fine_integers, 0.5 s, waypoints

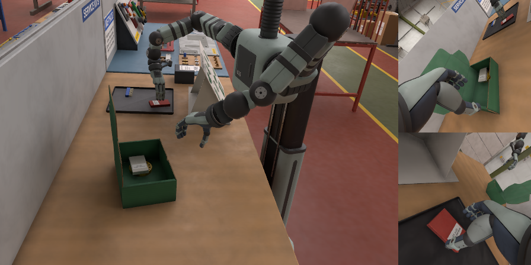R 342 -414 56, 1 2 -100, 1 100 2, 68, tips 13 -2 105, 17 80 106, 3 79 105, -10 79 102. L 410 269 220, 12 -16 -98, -63 75 -20, 53, tips 12 -6 105, 17 -72 105, 3 -72 105, -10 -73 102. Base. Camera 714 1106 747, -31 -81 -49, -94 32 7
34234,-41419,5597,179,31341,338,6839,1275,-177,10484,1740,7953,10552,329,7891,10495,-1042,7908,10182,40986,26932,21992,-10497,28807,-2997,5294,1214,-644,10464,1750,-7196,10544,346,-7200,10488,-1042,-7277,10221,0,0,0

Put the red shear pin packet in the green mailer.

34100,-41349,1716,180,31338,340,5316,1273,1230,10539,1735,7194,10604,330,7423,10471,-1047,7823,10185,41025,26932,21980,-10500,28810,-3013,5252,1298,-594,10433,1796,-7140,10497,350,-7218,10491,-1037,-7290,10200,-1,8,-2
